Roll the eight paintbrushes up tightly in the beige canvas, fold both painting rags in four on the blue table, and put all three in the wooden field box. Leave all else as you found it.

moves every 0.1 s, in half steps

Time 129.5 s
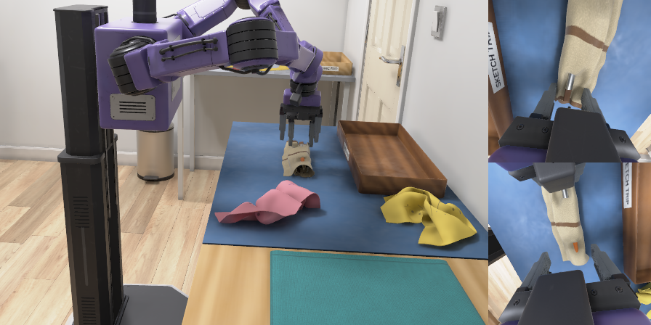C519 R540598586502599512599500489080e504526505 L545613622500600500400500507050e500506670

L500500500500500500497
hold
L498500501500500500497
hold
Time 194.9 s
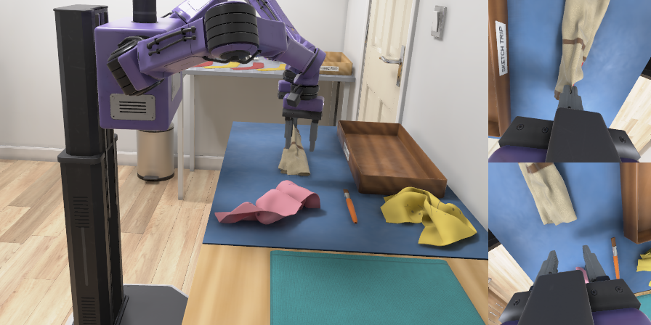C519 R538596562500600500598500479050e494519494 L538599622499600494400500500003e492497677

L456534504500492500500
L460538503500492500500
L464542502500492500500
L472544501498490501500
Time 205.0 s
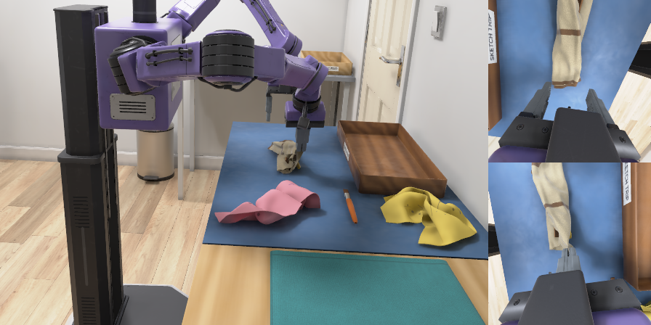C519 R540600575501594534600497503002e493530488 L531597628499599490400499501070e486494686

R527486500
R521492500494500500500
R513496499
hold
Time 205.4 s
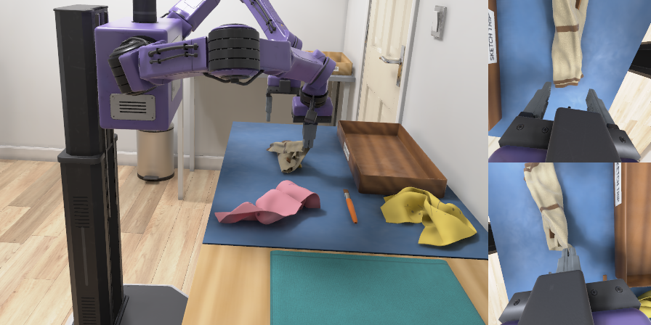C519 R544598575501595531600498503002e495528491 L531597628499599490400499501070e486494686

hold
hold
hold
L494500500499500493496
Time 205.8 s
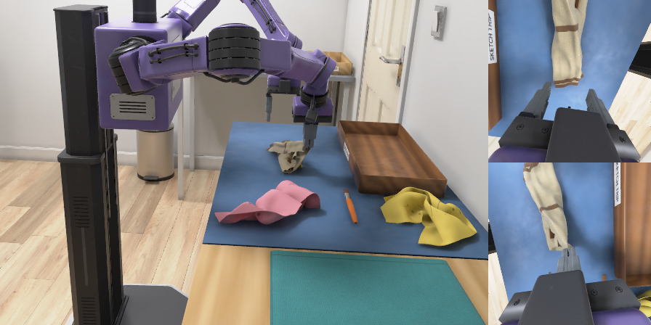C519 R544598575502595531600497503002e496528492 L531597628499599490400499501070e486494686

L489502499500498484500
L482506497500496473495
L475510495500496463495
L472518492500494457495
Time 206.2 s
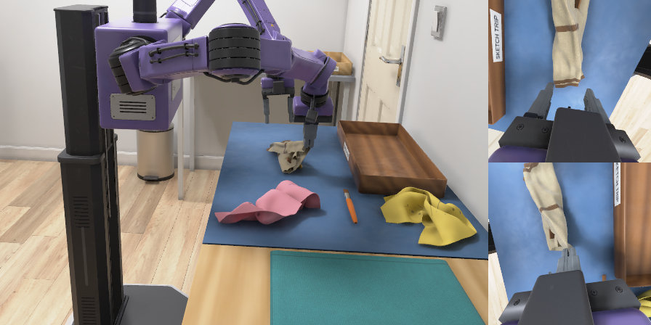C519 R545598575502595531600497503002e496528492 L529598627510599490400509499061e481489682

L471522491499494459495e437434379
L476518494499496472495e461460415
L485510498498500486495e491492487
L494504500499500496497e521520551
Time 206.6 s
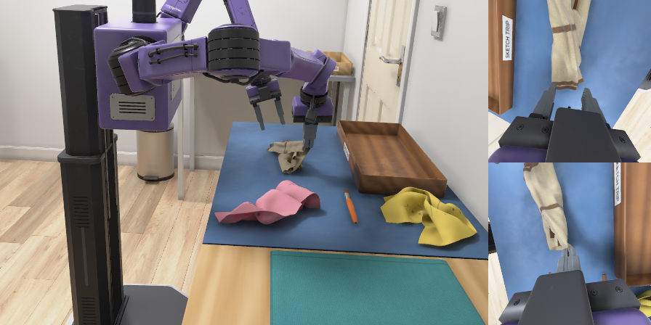C519 R544598575502595531600497503002e495528492 L524601626531594490405531497051e474481668

Le534536582
Le538550592
L500500500499500498495e535556589
L496510498501498486500e529540549
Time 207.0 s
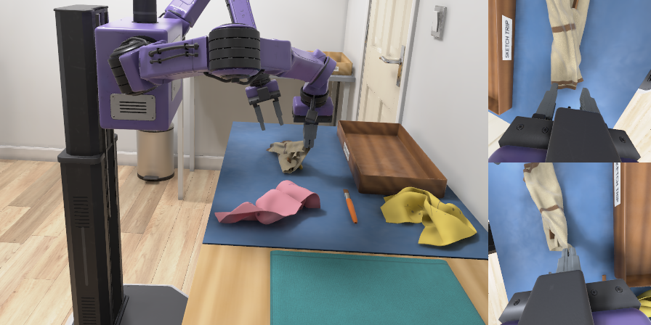C519 R545598575502595531600497503002e495528492 L524601626532594490405531497045e479488683

L489526496500496473495e529518496
L485544489501494465500
L486552483498496464500
L494554481496498474500
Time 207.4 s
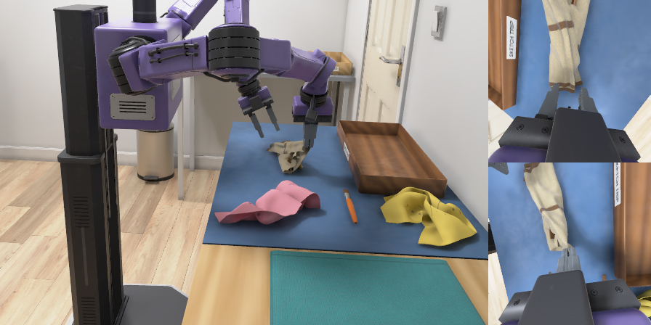C519 R544598575502595531600497503002e496528492 L522607625547588492412547495040e486492680

L505552488
L508538493
hold
hold
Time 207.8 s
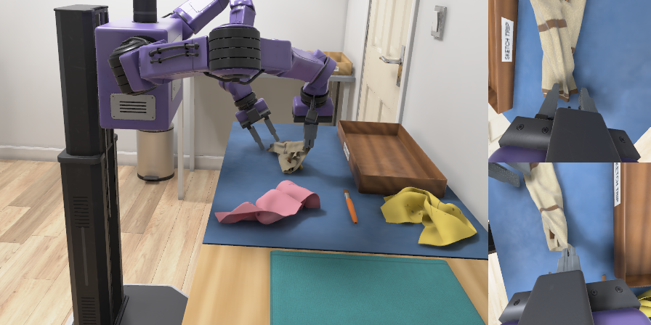C519 R545598575502595531600497503002e495528492 L523614623552585491415552494040e494499677

hold
hold
hold
hold
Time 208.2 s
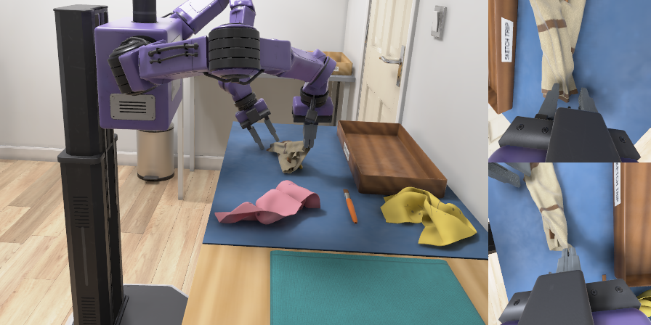C519 R544598575502595531600497503002e495528492 L523614623552585491415552494040e494499677

L503498500500500500495
L504496499
L506496500500500500495
L506494500
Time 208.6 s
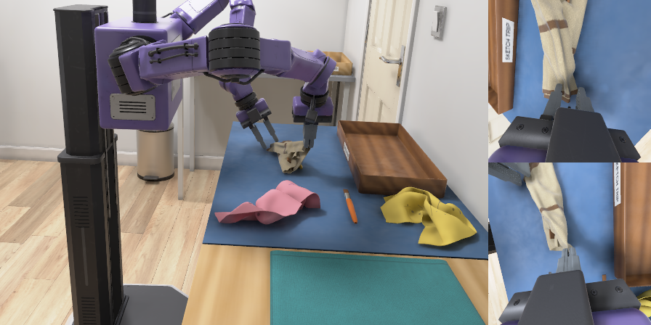C519 R544598575502595531600497503002e495528492 L524614623552585491415552494030e493499677

L508494501500500500495
L508494501
L507494499500500500495
L506494500
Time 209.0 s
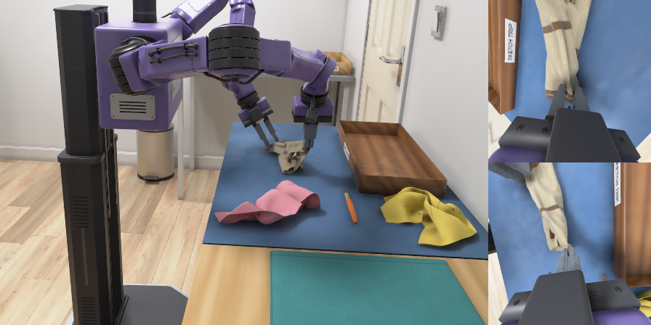C519 R544598575502595531600497503002e495528492 L525613623552585491415552494020e493498677

L507494499500500500495
L507496499
L504496499500500500495
hold
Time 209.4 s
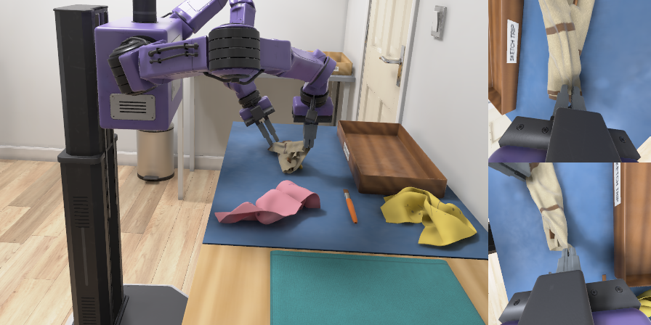C519 R544598575502595531600497503002e495528492 L526612623552585491415552494010e492497677

L500498500500500500497
hold
L500500500500500500497
hold
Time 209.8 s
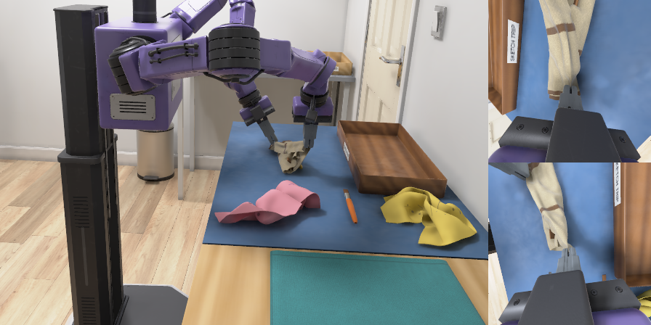C519 R544598575502595531600497503002e495528492 L526612623552585491415552494002e492497677

hold
hold
hold
L500500500500500500504
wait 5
R500498500 L500494500
R503496500499502498500 L501488502500500503500
R507496499497502497500 L505478503501500507500
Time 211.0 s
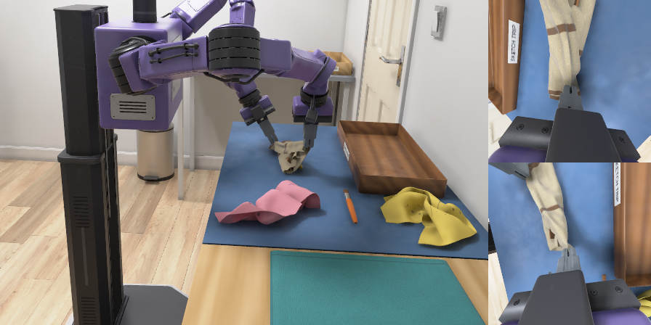C519 R545598575502595531600497503002e495528492 L526611623552585491415552494002e491497677

R514498498496502493500 L510468505502502509500
R523502499495502491500 L521462506502502511500
R530506498494502490500 L529460506502502514500
R533512498494502490500 L539466506502502514500
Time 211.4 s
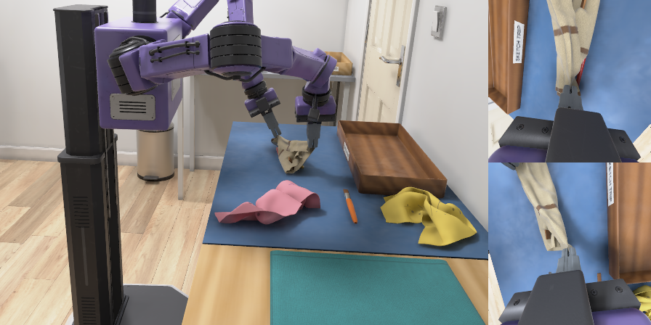C519 R548598575506596528600493502002e496527493 L529606624547588491412546495002e485491677

R534516497495502491500 L546472505502504514500
R534520497496502493500e512512511 L552482505501504513500
R531520497496502493500e512514511 L556488507501502513500
R530522498496502493500 L556498507501502513500
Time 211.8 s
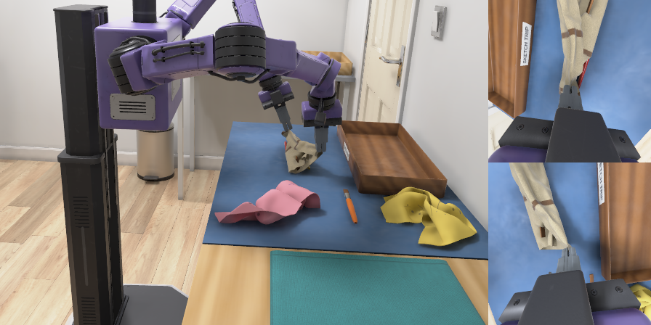C519 R554601574511596525599489501002e498528495 L537602625539592491408539497002e484490678

R527524498496502493500 L558506508501502513500
R527526498496502493500 L556512507502504511500
R524528497496502493500 L555518505502502511500
R523530499496502493500 L552524505502502511500
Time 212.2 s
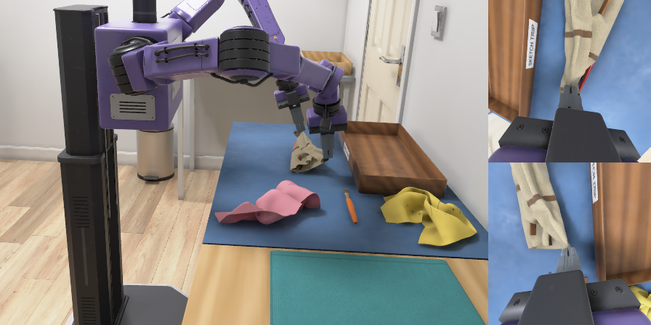C519 R558605574515596523599485500002e500530497 L547603626532594491405532498002e490497682

R521530497496502493500 L548530503502502511500
R517530498498502494500 L544536504502502511500
R514532498498502494500 L540540503502502511500
R511532498498502494500 L533542501501502510500
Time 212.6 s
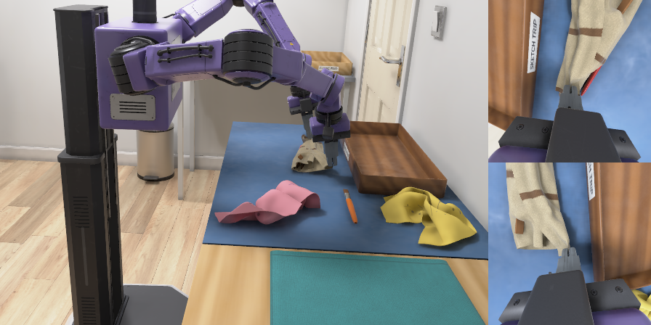C519 R561610574518596521598482500002e502531499 L554608627526596492403526500002e497505682

R509528498498500494500 L525540502499502508500
R506520500 L517532501500502506500
R503514500497500497500 L510522502
L504512499501500502500
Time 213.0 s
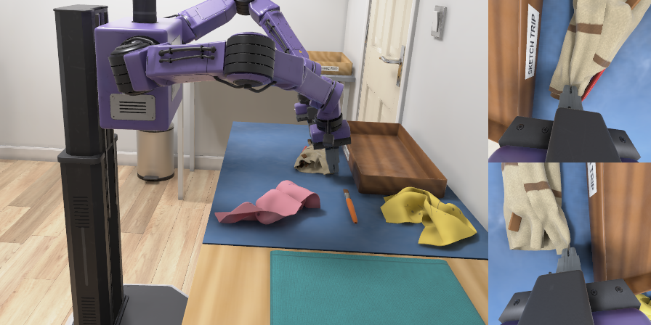C519 R563614574521596520598479500002e503533500 L558614627521597492402521501002e501511681

R500504500 L500512500
hold
hold
hold
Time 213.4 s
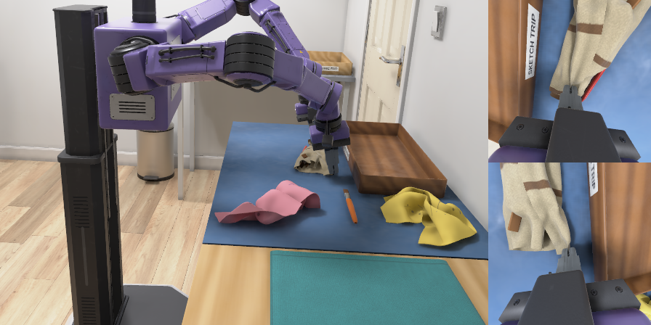C519 R563615574521596519598478500002e503533501 L559614627521598492402521501002e501511681

hold
hold
hold
hold
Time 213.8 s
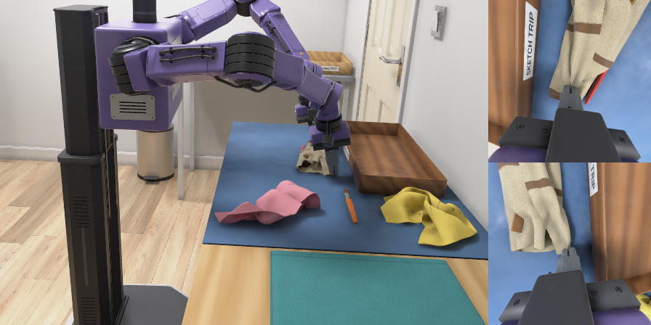C519 R563615574521596519598478500002e503533501 L559615627520598492402521501002e501511680

hold
hold
hold
hold
L496488501495502504500e496506522
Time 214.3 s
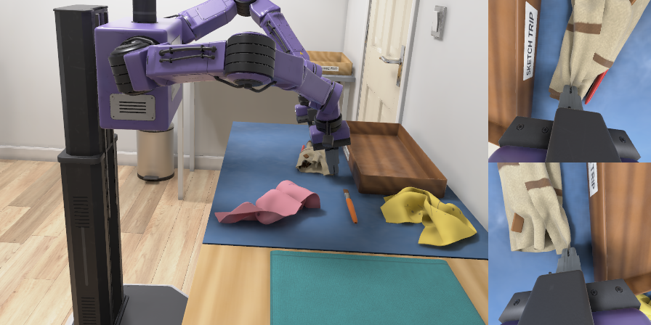C519 R563615574521596519598478500002e503533501 L559615627520598492402521501002e501511680

L493474501491502505500e490506538
Re499508496 L490456501485502507500e482504550
L490448501484502509500
L490448501482504510500
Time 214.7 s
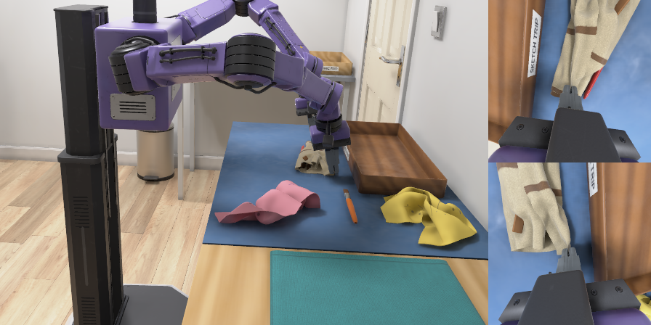C519 R563615574521596519598478500002e503533500 L557610627517597486402517500002e499512687

L490456501485504510500
L493470501
hold
hold
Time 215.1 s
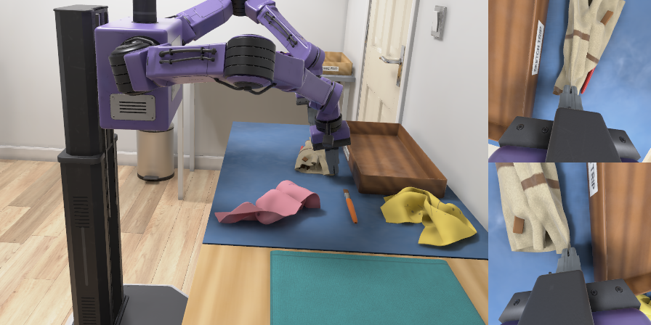C519 R563615574521596519598478500002e503534500 L556604628513597479401513501002e496512692

hold
hold
hold
L500508500500500500512
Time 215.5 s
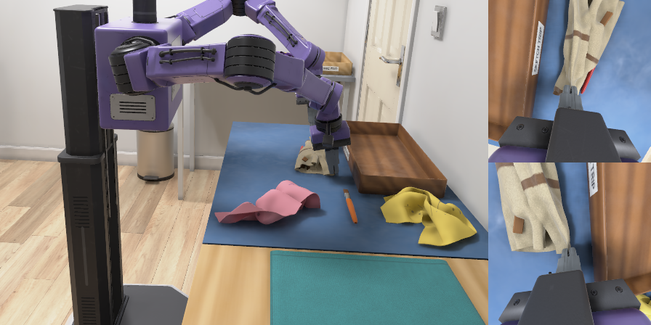C519 R563615574521596519598478500002e503534500 L556604627512597479401513501002e496512692

L500514500500500500526
L500516500
L500512500
hold
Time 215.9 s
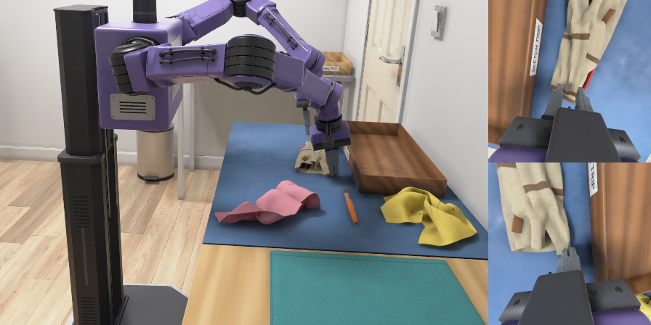C519 R563615574521596519598478500002e503534500 L556606627512597479401513501028e497513692

hold
L496488501501504502500
L493476504501508504503
L481466509504512507500
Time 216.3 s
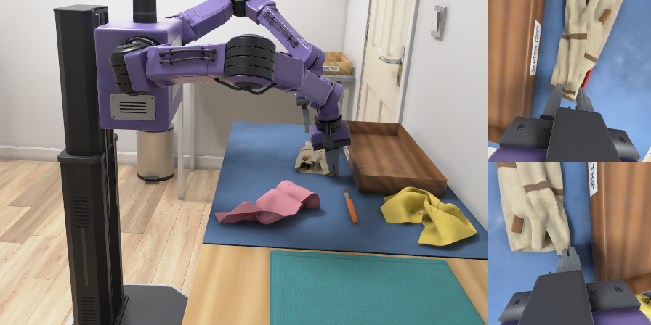C519 R563615574521596519598478500002e503534500 L555604628511597479401512504031e497513692

L469466516505514509500
L459474520506516510500
L457484521505518512500
L468496518504516510500
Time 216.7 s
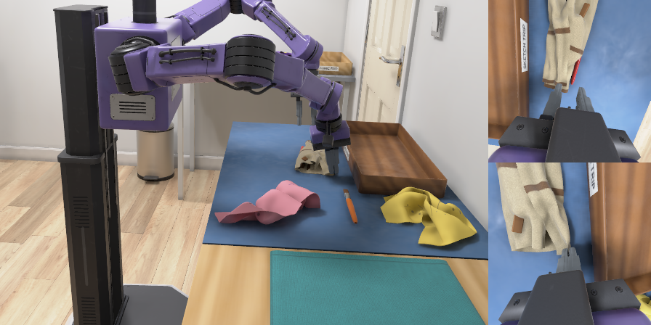C519 R563615574521596519598478500002e503534500 L549600631503598481401506513031e494511695

L478504511504514510500
hold
hold
hold
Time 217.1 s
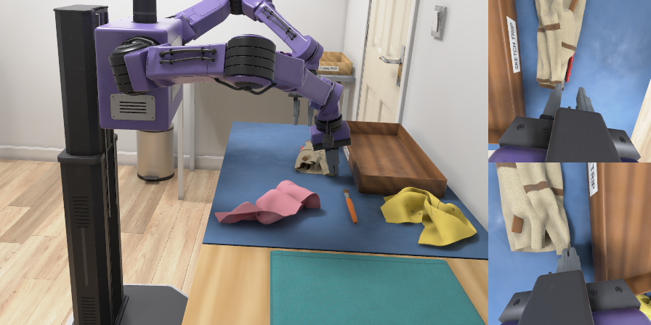C519 R563615574521596519598478500002e503534500 L547600632499598483402502518031e494512696

hold
hold
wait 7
L498516510504500499500
L494532518507500499496
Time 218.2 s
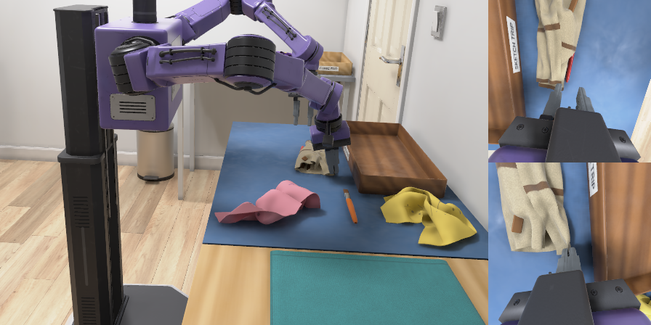C519 R563615574521596519598478500002e503534500 L547600632499598483402502518031e494512696

L492548528511502498500e508514501
L492556531513502499497
L492554531513502499500
L494552527510500499500
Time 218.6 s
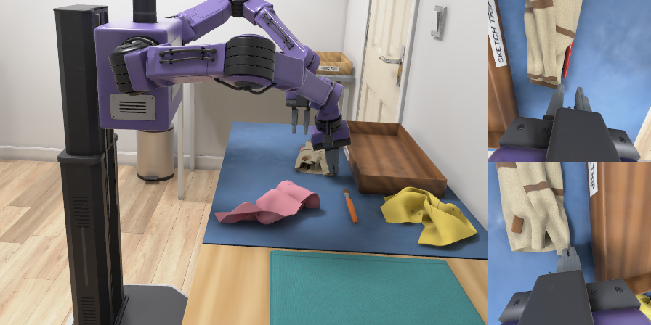C519 R563615574521596519598478500002e503534500 L546608636499599489402501519024e495514695

L494552518507500499500
L499550508
L507536502
L516520497
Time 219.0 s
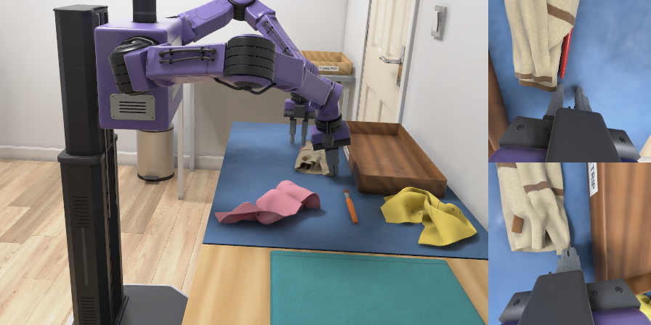C519 R563615574521596519598478500002e503534500 L545618639499600493402501519024e498516694

L522506494
L521500490
L512500477
L500500460
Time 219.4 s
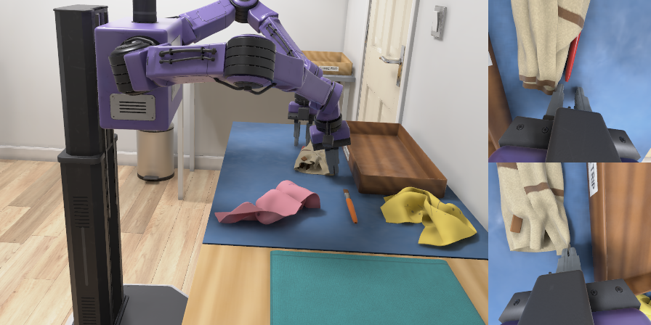C519 R563615574521596519598478500002e503534500 L549619638499600493402501519024e500518691

L492500448
L490500445
L491498460e510500475
Le505502490
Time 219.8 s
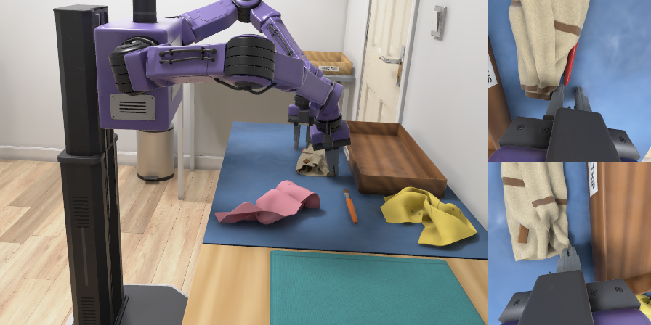C519 R563615574521596519598478500002e503534500 L548619629500600493402501519024e502517686

L498500494
hold
hold
hold
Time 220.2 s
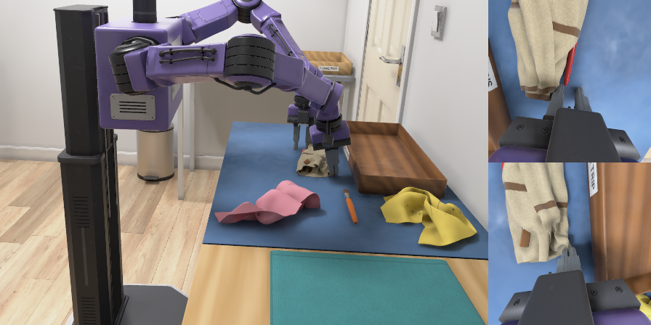C519 R563615574521596519598478500002e503534500 L547619628499600493402501519024e502517685

hold
hold
hold
L508500501
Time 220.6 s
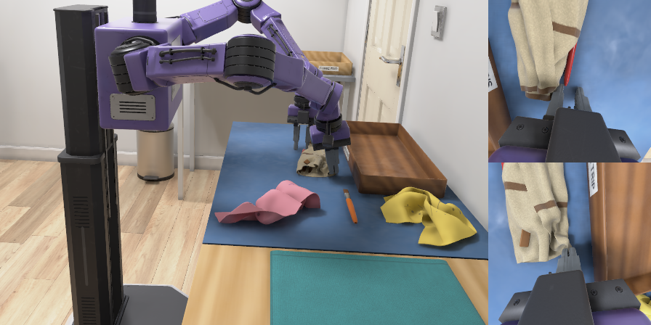C519 R563615574521596519598478500002e503534500 L547619628499600493402501519024e502517686

L516498500
hold
L509500498
L501500489
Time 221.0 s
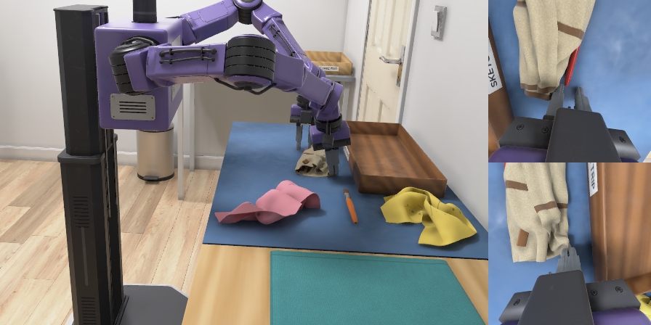C519 R563615574521596519598478500002e503534500 L549619628499600493402501519024e503518685

L496500477
L491500468
L488500465
L490500474
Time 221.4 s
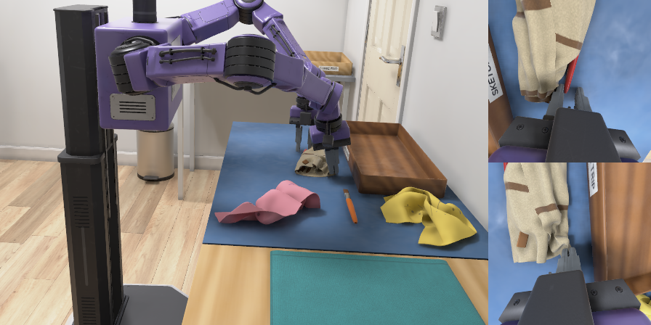C519 R563615574521596519598478500002e503534500 L548619624499600493402501519024e504518682

hold
hold
hold
hold
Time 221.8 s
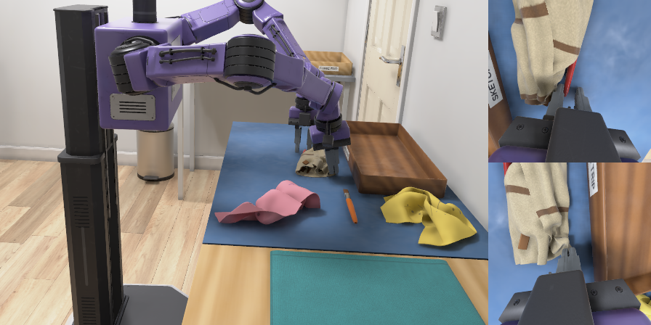C519 R563615574521596519598478500002e503534500 L548619622500600493402501519024e504517681

hold
hold
L503500500500500500495
hold
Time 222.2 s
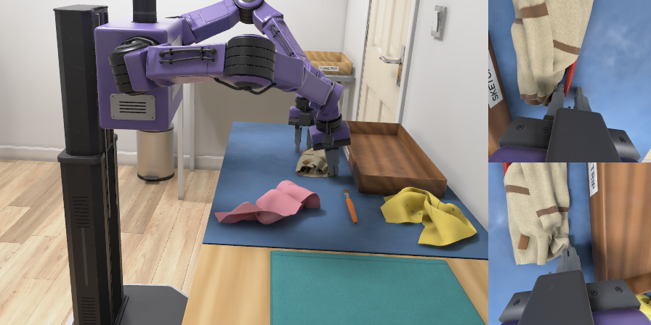C519 R563615574521596519598478500002e503534500 L548619622500600493402501519019e504517681

L504500499500500500495
hold
L502498499500500500496
hold
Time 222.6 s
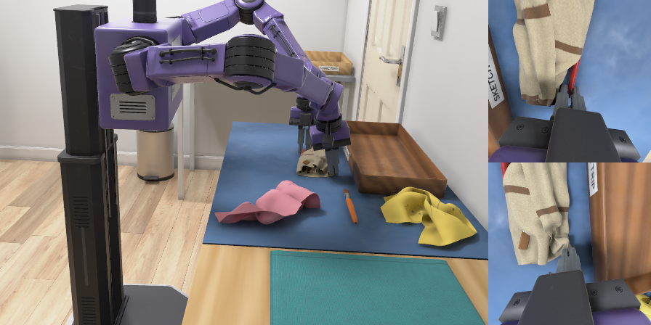C519 R563615574521596519598478500002e503534500 L548619622499600493402501519010e504518680

L500498500500500500497
L498500501
L498500501500500500497
hold
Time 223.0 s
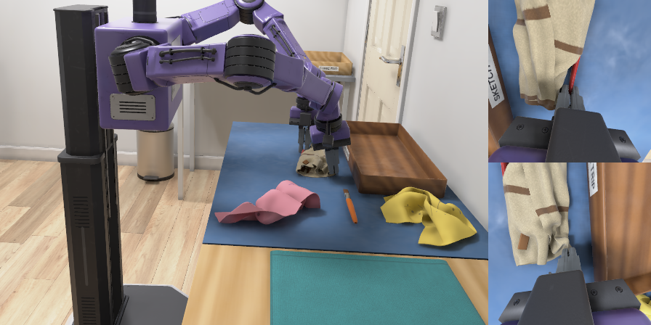C519 R563615574521596519598478500002e503534500 L548619622499600493402501519007e504517680

L500500500
hold
hold
hold
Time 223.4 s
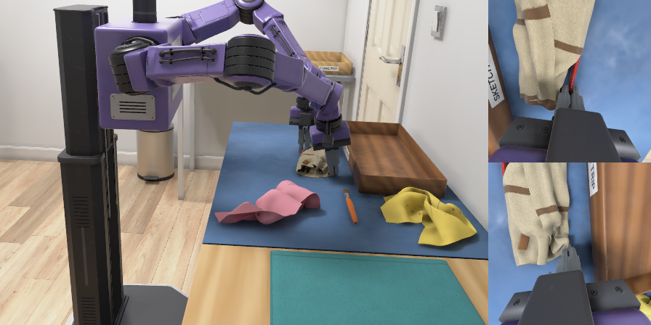C519 R563615574521596519598478500002e503534500 L548619622499600493402501519007e504517680

hold
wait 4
L501500507
L503500516
L505498530
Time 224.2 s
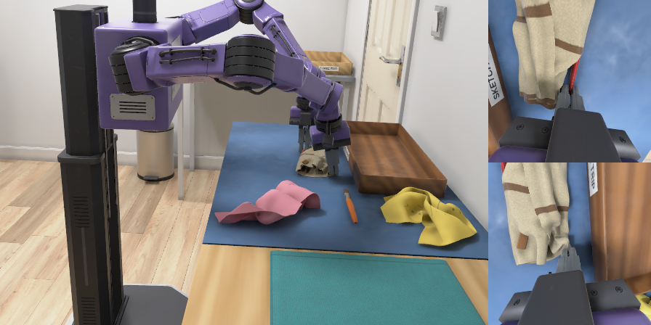C519 R563615574521596519598478500002e503534500 L548619623499600493402501519007e504517681

L507498542
L509498547e489506536
L511498549e489508536
L509498550e487508537
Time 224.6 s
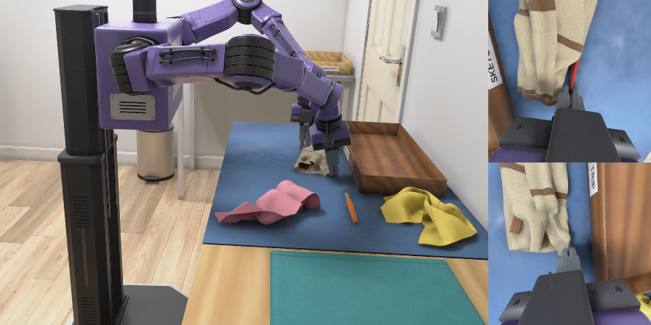C519 R563615574521596519598478500002e503534500 L550618631499600493402501519007e502518686

L511498552
L509498550
L511498549
L507498542
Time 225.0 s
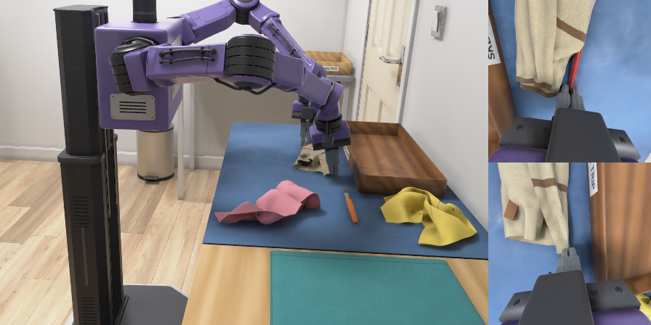C519 R563615574521596519598478500002e503534500 L552618640500600493402501519007e500519692

L506498532
hold
hold
L500500503
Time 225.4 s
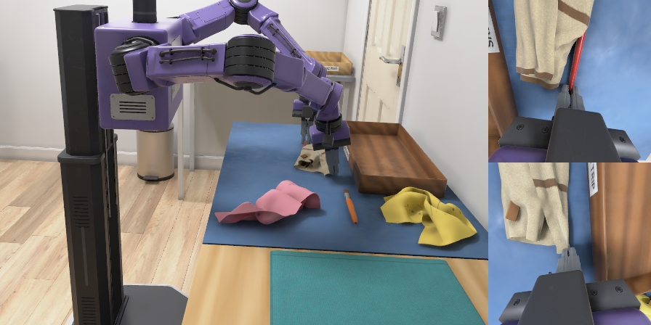C519 R563615574521596519598478500002e503534500 L552618643499600493402501519007e499519694

hold
hold
hold
hold
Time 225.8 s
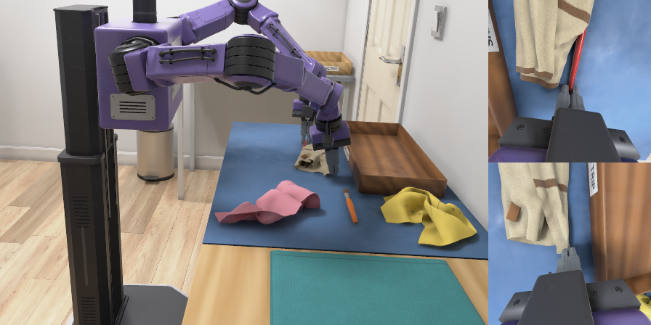C519 R563615574521596519598478500002e503534500 L552618643499600493402501519007e499519694

hold
hold
hold
L501500504
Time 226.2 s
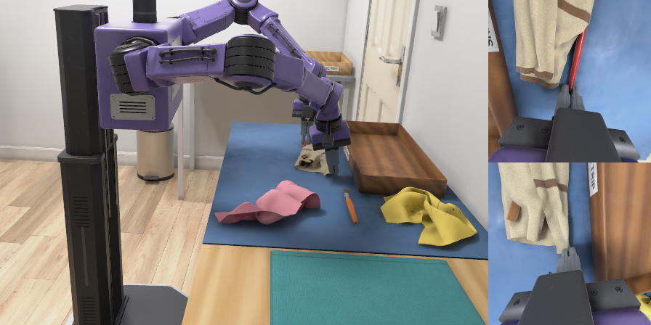C519 R563615574521596519598478500002e503534500 L552618643499600493402501519007e499519694

L502500511
L504500526
L503498537
L504498544
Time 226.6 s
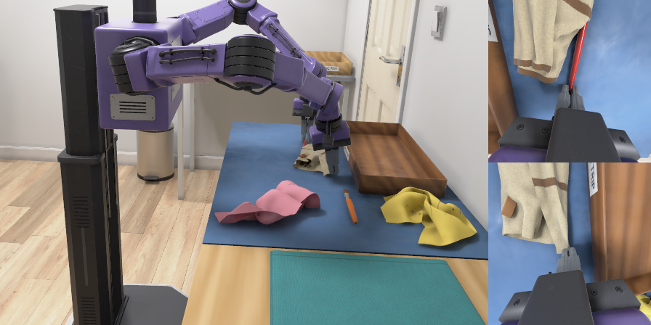C519 R563615574521596519598478500002e503534500 L553618647499600493402501519007e498519696

L505500549
L505500549
L506500550
L505498549e484510527
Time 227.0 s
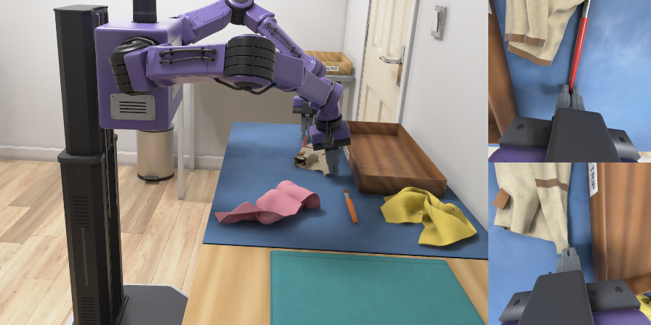C519 R563615574521596519598478500002e503534500 L554618655499600493402501519007e495520700

L506500550e484512527
L505500549e484512527
L505500549
L505500549
